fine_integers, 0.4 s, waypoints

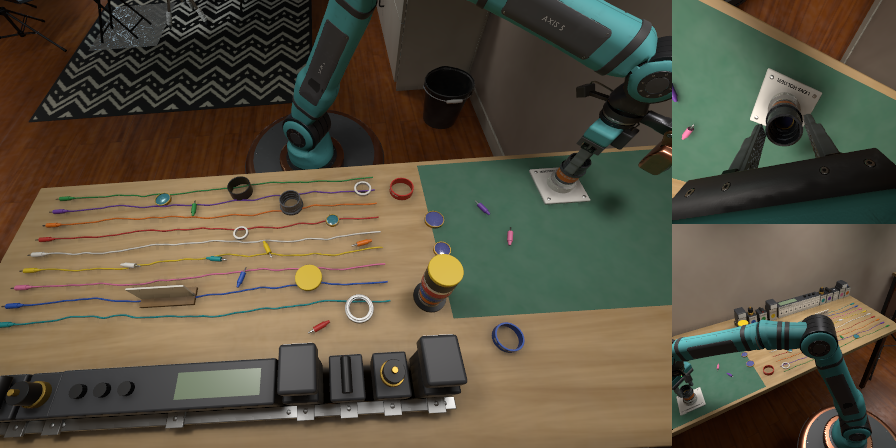R 445 685 853, 0 0 -100, -65 76 0, 54. Base. Camera 961 160 1432, -52 -5 -85, -2 100 -5
44544,68454,85332,10875,-29452,69,5439,0,0,0

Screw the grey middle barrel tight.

44596,68463,85343,6472,-30702,67,3839,-13,-10,0
